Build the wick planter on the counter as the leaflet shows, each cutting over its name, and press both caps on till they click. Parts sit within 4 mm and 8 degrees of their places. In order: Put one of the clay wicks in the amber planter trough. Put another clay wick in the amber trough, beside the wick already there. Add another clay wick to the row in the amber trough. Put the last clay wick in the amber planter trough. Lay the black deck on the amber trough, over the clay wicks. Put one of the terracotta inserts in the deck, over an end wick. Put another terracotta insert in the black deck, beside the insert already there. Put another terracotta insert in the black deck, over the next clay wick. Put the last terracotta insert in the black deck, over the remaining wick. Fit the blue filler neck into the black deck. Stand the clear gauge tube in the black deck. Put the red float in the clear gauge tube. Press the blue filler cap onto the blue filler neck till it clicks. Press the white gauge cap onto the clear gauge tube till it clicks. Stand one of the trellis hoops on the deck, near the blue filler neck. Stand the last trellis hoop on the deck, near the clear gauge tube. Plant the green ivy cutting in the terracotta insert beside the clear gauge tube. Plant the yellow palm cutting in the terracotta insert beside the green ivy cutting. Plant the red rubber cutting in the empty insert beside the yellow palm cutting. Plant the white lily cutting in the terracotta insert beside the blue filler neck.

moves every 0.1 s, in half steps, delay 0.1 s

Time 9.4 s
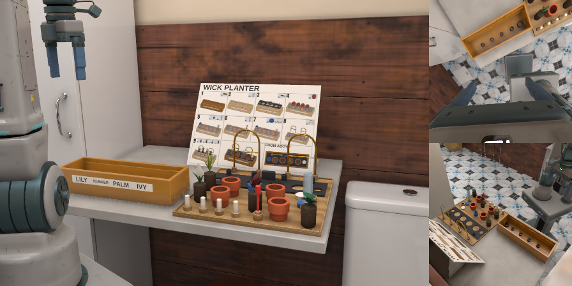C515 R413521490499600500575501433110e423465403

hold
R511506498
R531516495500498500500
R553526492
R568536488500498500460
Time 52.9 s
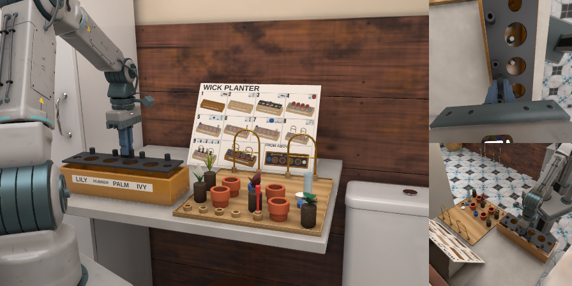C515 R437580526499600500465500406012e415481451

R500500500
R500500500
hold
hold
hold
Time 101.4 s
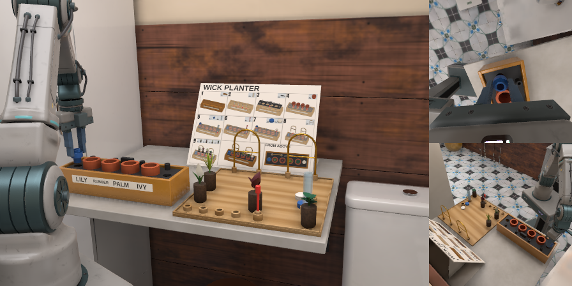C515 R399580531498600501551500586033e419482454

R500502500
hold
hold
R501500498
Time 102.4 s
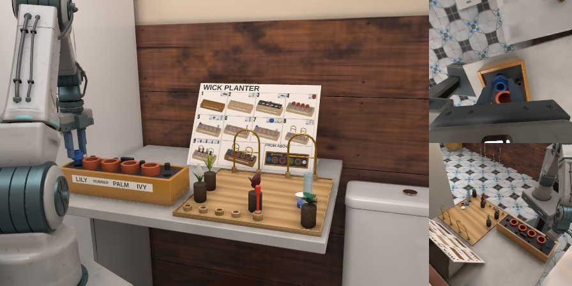C515 R400581530500600501551499586033e419483454

R501522498
R500520500
R500516500
R500510500
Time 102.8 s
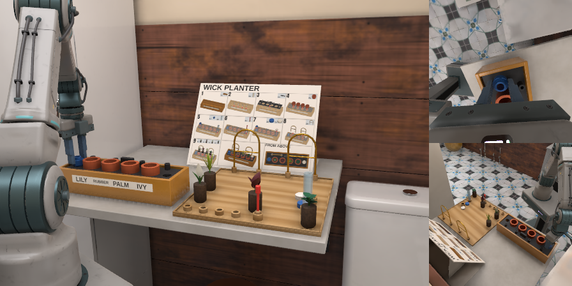C515 R400586530500600500551500586033e418484456

hold
hold
R500502500500500500510
hold
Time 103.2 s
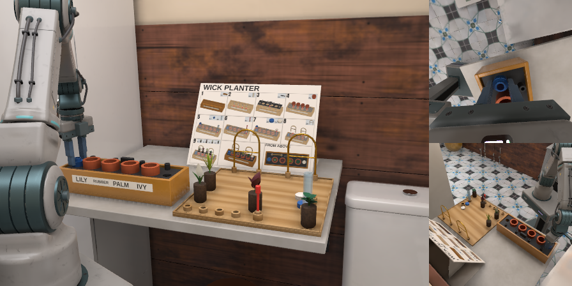C515 R400586530499600500551500586043e418484456

hold
hold
R500488500
R500468500
R518452493500502500500
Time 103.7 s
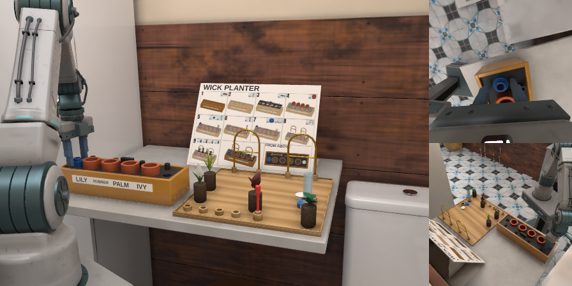C515 R400585530499600500551500586043e419484455

R546446482500506500500
R576454471500512500495
R593466464500516500500
R601478460499518502500
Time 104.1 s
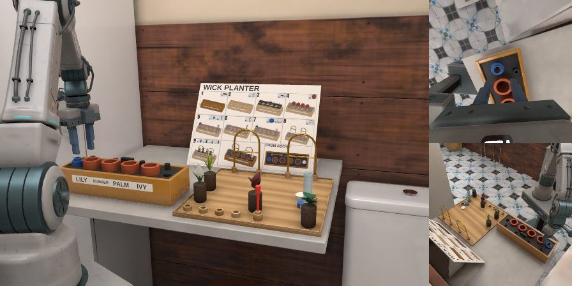C515 R410575526500600501556500583038e424478446

R605484458499518502500
R605486458500518500500
R604486457500516500500
R605488458500516500500
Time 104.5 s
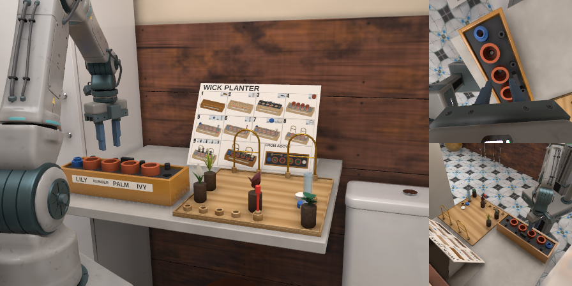C515 R432572518499600501566500575038e430474438

R606490461500518500500
R604492460500518500500
R604492460498518499500e515494483
R605492458498516499500
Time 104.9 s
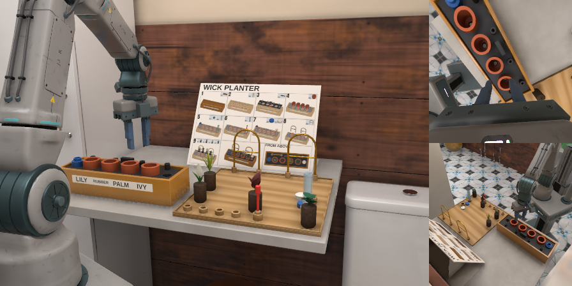C515 R454570509499600501575500567038e434472433

R604492460500516500500
R605492458500518500500
R605494458500518500500
R602494459500518500500
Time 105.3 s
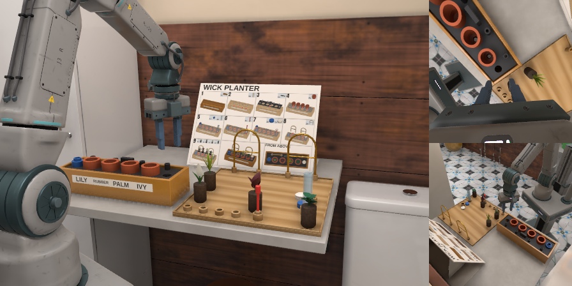C515 R476568501499600501582500557038e439472431

R605494458500518500500
R605496458498518499500
R605496458498518499500
R604496460500516500500
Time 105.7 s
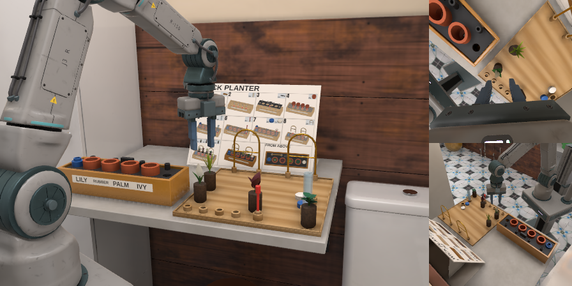C515 R498567493499600501589501545038e447474431

R605498458500516500500
R604498460500518500500
R604498460500518497500
R605500458500518497500
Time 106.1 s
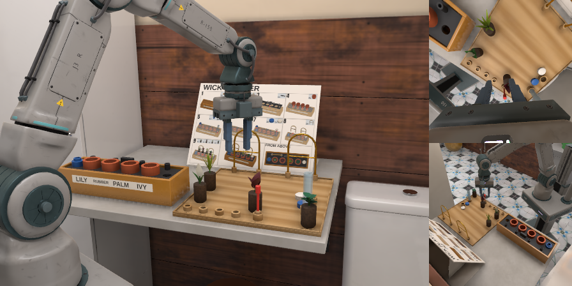C515 R520566484499600501594501534038e457478433

R607502459500518500500
R604506460500518500500e560538517
R604510460501516498500
R590518465501514498500
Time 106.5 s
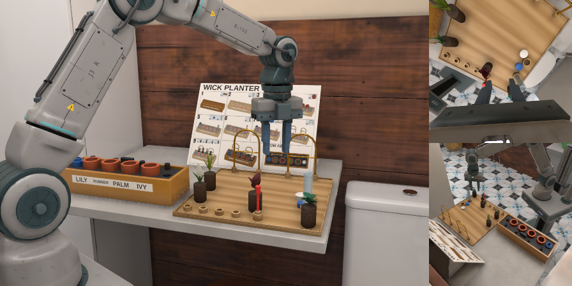C515 R542567476499600502598501522038e469486436

R570528472500512500500
R543532485
R518526493500504497500
R504516498
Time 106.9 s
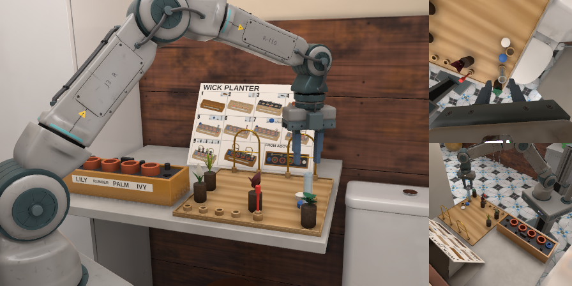C515 R555573471499600502599501515038e477492437

R498508499
R499504502
R500502500
R500502500
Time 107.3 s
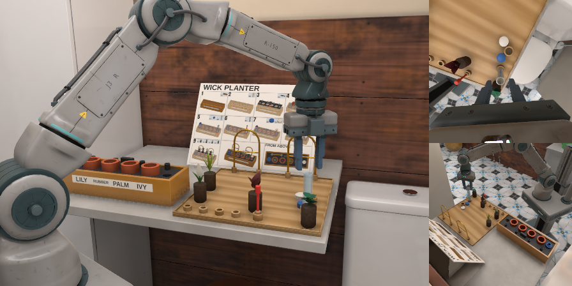C515 R555574471500600502599500514038e477492437

hold
hold
hold
R500512500500498503500
R501524498
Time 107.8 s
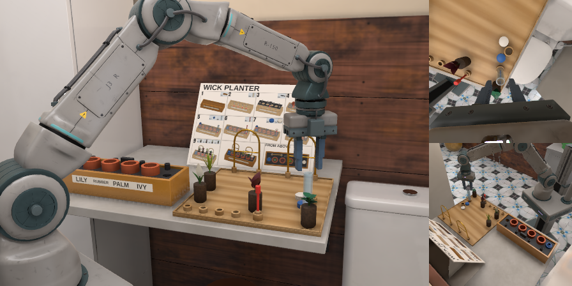C515 R555575471500600502599500514038e477492437

R501530498
R498526499
R497520500
R500512500
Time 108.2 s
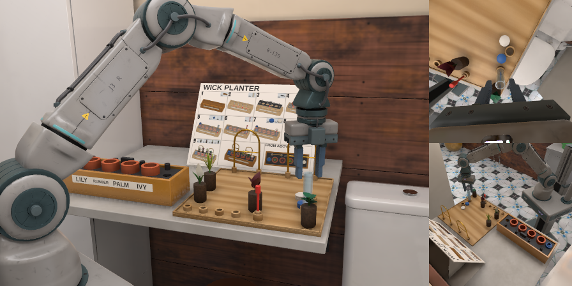C515 R555580471499600502599501515038e479493438

R500506500
hold
hold
R500500500500500500462
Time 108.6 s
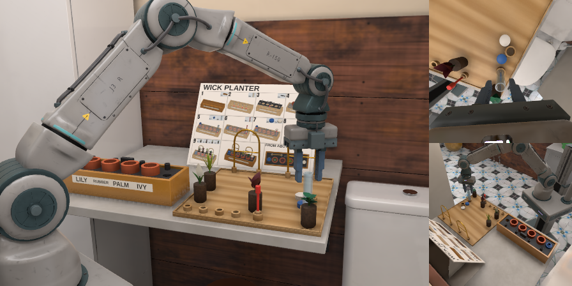C515 R555582471499600502599501515038e479494438

hold
hold
hold
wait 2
R500480500
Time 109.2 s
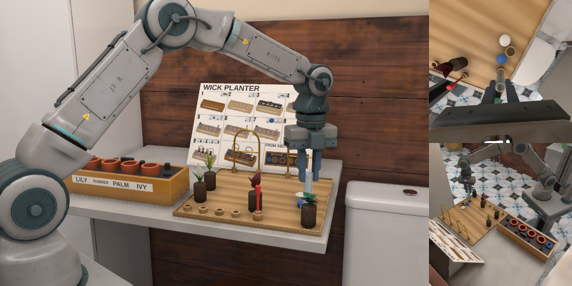C515 R555582471499600502599501515021e479494438

R499460502
R496438502
R489428504
R469418512
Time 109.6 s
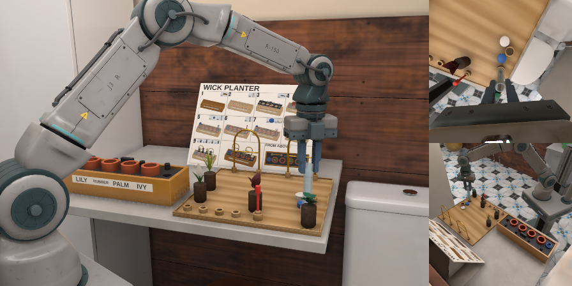C515 R554573471499600502599501515021e476490436

R445416521
R421426529
R410442535
R403460538499502502500
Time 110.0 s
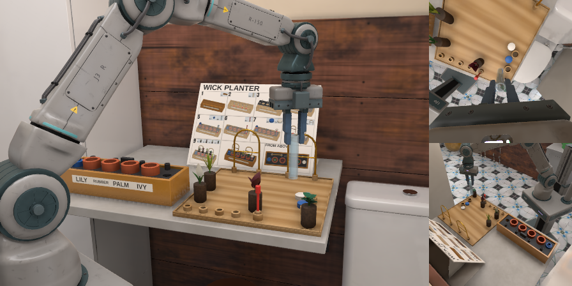C515 R542557476499600502599500515021e464482434

R398470541
R395478542
R395484542
R395490542502502501500
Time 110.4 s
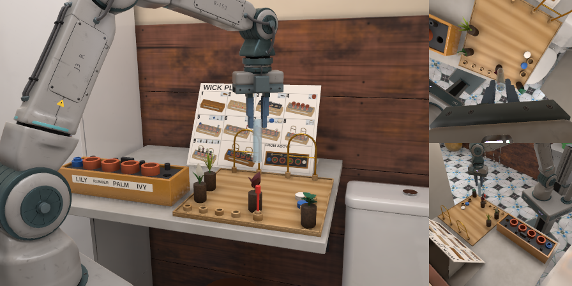C515 R520551484499600501599501514021e451475430

R395494542
R393498541
R392502542
R394506543499502502500
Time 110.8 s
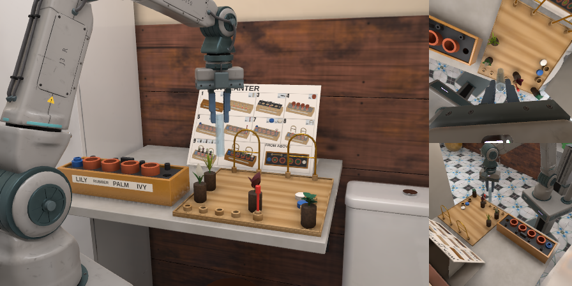C515 R498550492499600502599501513021e441471427

R395510542
R398522541
R404534539
R429548529
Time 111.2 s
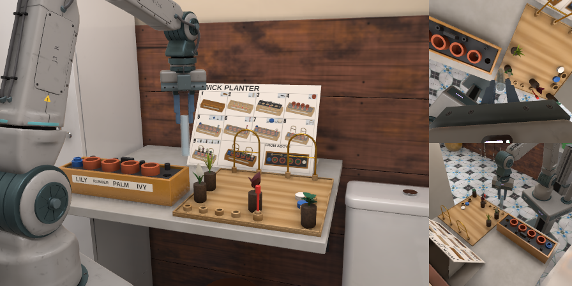C515 R476553501498600501599502513021e436470427

R455554517
R481546506500502500500
R494528501e495502511
R500514500
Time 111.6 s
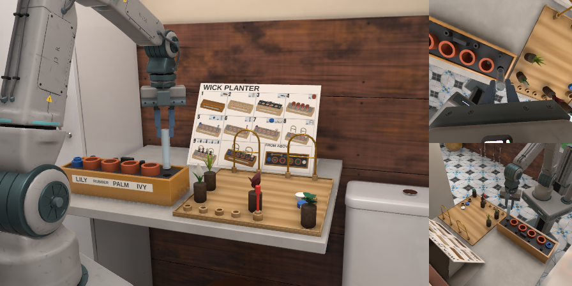C515 R468562504498600500599502512021e435471430

R500506500
hold
hold
R500502500
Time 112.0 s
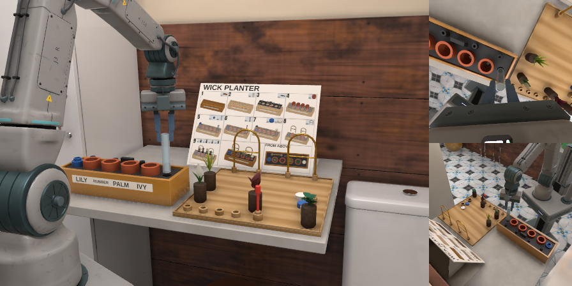C515 R468564504498600501599502512021e435471431

hold
hold
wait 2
R500506500503500500500
R501514498
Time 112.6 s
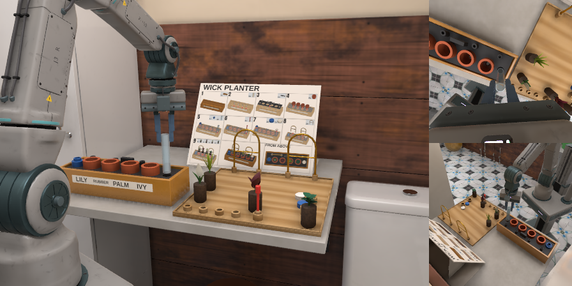C515 R468565504498600501599502512021e435471431

R501516498
R502514501
R502520501
R500530500
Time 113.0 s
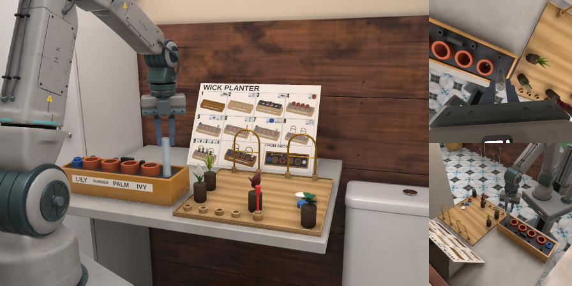C515 R468568504498600502599501512021e435472432

R500536500
R500538500
R500540500
R500538500
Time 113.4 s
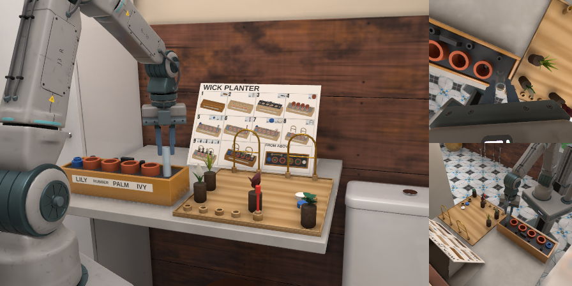C515 R468576504498600502599501512021e437473435

R500526500
R501516498
R501508498
hold
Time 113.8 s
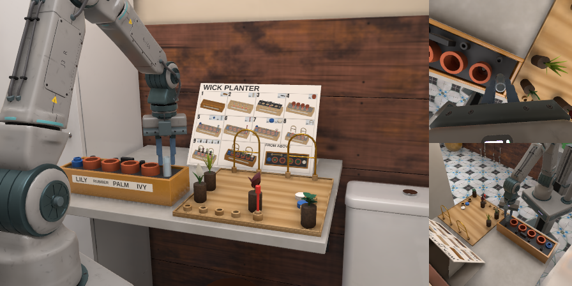C515 R468581504498600502599501512021e437474437

hold
R500502500498500499513
hold
R500502500500500500500
hold
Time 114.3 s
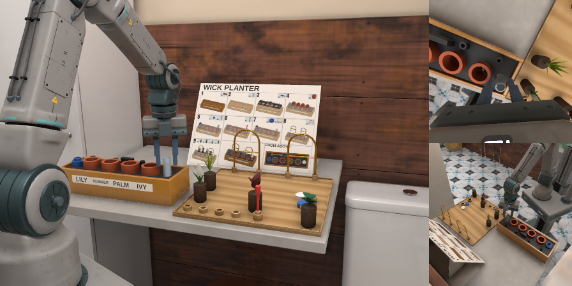C515 R468581505499600501599501511034e437474438

R501488498
R501468498
R513450489500502500500
R536444474500508500500
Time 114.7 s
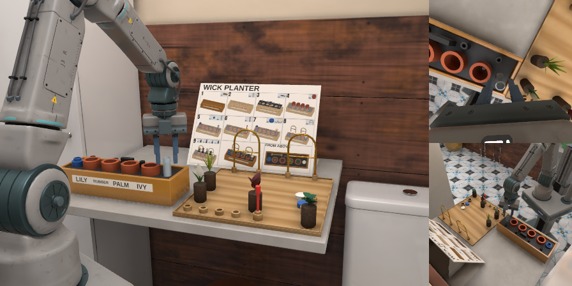C515 R468577504499600502599501511034e437473434

R561452458500516500494
R577470445500520500500
R587486440500522500500
R591494438500522500500
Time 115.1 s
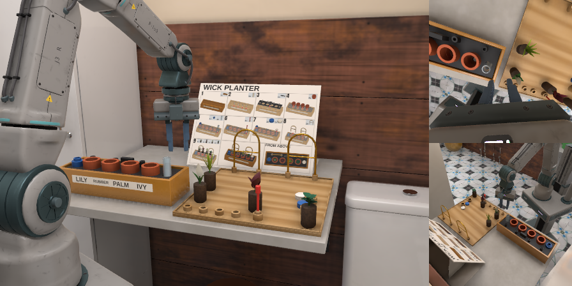C515 R479569497499600502600501502028e438471429

R592498436500524500500
R590500435498524499500
R590504435498524499500
R591508438500522500500
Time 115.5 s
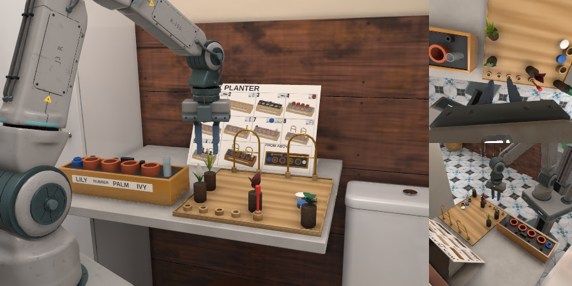C515 R500568482499600502599501483028e444472427

R591512438500522500500
R588520438498522499500
R575530449498520499500e539518518
R553540462500514500500e533520522
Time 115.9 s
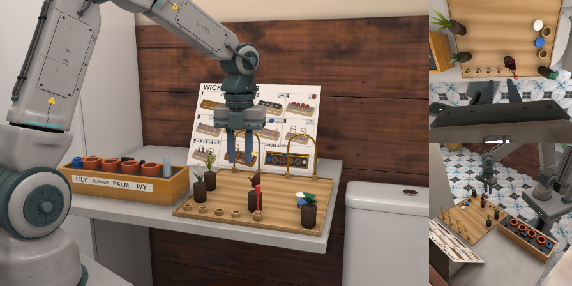C515 R519571469499600502595501468028e452475429

R530540480500508500500e525516516
R512530491
R502518497
R500510500
